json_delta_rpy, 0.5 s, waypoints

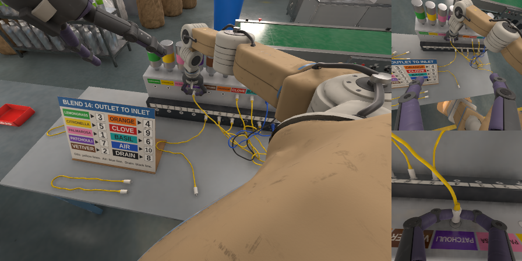R 521 -496 176, 13 -19 -97, 81 59 0, 9, tips 0 -13 129, 0 12 129. L 366 -165 555, 11 -57 -82, -82 -51 25, 126, tips 0 75 146, 0 -74 147. Base. Head -45 52. Camera 70 -56 703, 43 -43 -79, -71 -71 0

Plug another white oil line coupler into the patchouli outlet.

{"right": {"position": {"x": 8.5, "y": -11.3, "z": 2.0}, "rotation": {"roll": -0.2, "pitch": -0.2, "yaw": -0.2}, "grip": 0.00, "thumb": {"thumb_x": 0.0, "thumb_y": 17.4, "thumb_z": -12.2}, "index": {"index_x": 0.0, "index_y": -25.2, "index_z": -19.1}}, "left": {"position": {"x": -0.1, "y": -0.2, "z": -0.6}, "rotation": {"roll": 0.0, "pitch": 0.1, "yaw": 0.0}}, "base": {"forward": -0.1, "left": 0.2, "turn_left": 0.0}}
